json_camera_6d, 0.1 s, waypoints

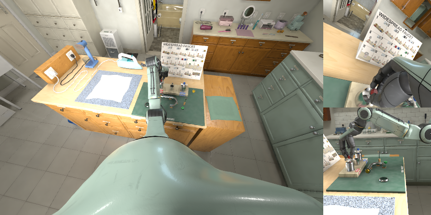R -4 -242 918, 0 56 83, 55 -69 46, 11, tips 19 37 149, 32 67 150, 8 68 150, -13 52 68. Camera 762, 0 -56 -83
{"arm": {"position": [-0.004, -0.242, 0.918], "rotation": [-0.833, -0.459, 0.310, 0.554, -0.692, 0.463], "gripper": 0.011, "thumb": [0.019, 0.037, 0.149], "index": [0.032, 0.067, 0.150], "middle": [0.008, 0.068, 0.150], "ring": [-0.013, 0.052, 0.068]}}

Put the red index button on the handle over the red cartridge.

{"arm": {"position": [-0.004, -0.246, 0.910], "rotation": [-0.832, -0.460, 0.311, 0.555, -0.694, 0.458], "gripper": 0.022, "thumb": [0.019, 0.032, 0.149], "index": [0.032, 0.076, 0.150], "middle": [0.008, 0.077, 0.150], "ring": [-0.013, 0.051, 0.071]}}
